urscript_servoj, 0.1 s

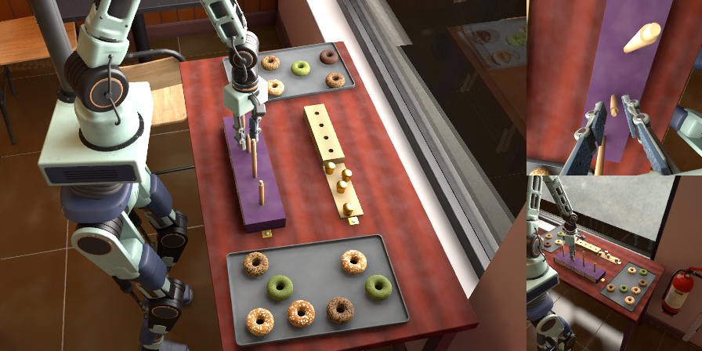R joints -33 25 -19 137 21 21 47, 343 86 88, 0 -1 -100, -78 -62 1, 30. Torso joints 435. Base. Camera 359 -908 1113, 2 64 -76, 100 -4 -1
servoj([-0.5716, 0.4362, -0.3280, 2.3829, 0.3712, 0.3719, 0.8241])
rq_move(200)
set_torso([0.435])
set_base([0.000, 0.000, 0.0000])

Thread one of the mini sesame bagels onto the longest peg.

servoj([-0.5827, 0.4229, -0.3402, 2.3838, 0.3618, 0.3846, 0.8327])
